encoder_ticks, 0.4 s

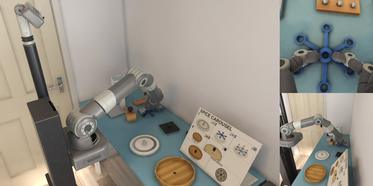R joints -9 67 20 75 27 32 -24, 692 402 12, 10 60 -80, 99 -3 10, 26, tips 0 -27 158, 30 116 164, 0 22 160, -30 118 162. Torso joints 847. Camera -187 -1024 1073, 44 76 -47, 85 -52 -5
1948,2813,2278,2902,2352,2409,1779,26,0,-27,158,30,116,164,0,22,160,-30,118,162,847

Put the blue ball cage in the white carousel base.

1955,2772,2276,2946,2368,2390,1801,11,0,-18,154,30,104,172,0,7,153,-30,107,170,847
